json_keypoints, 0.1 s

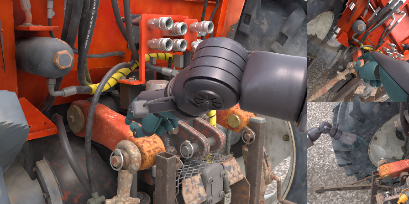R 406 632 1125, 36 16 -92, 84 38 39, 0, tips 32 74 99, 28 110 116, 5 29 77, -8 26 69, -19 29 65. Camera -157 618 1319, 98 1 -21, 1 -100 0
{"arm": {"points": [363.4, 613.6, 1235.8, 397.8, 628.5, 1121.4, 414.6, 636.2, 1129.2], "thumb": [32.5, 74.3, 98.6], "index": [28.5, 110.2, 115.7], "middle": [5.4, 29.2, 77.5], "ring": [-8.0, 25.9, 68.9], "little": [-19.1, 28.6, 64.9]}}

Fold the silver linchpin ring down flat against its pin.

{"arm": {"points": [363.3, 613.8, 1236.2, 374.0, 617.9, 1110.8, 438.1, 647.2, 1140.6], "thumb": [20.4, 6.0, 124.3], "index": [22.2, 104.1, 118.7], "middle": [4.4, 80.6, 121.1], "ring": [-12.6, 61.8, 116.5], "little": [-23.6, 52.7, 97.6]}}
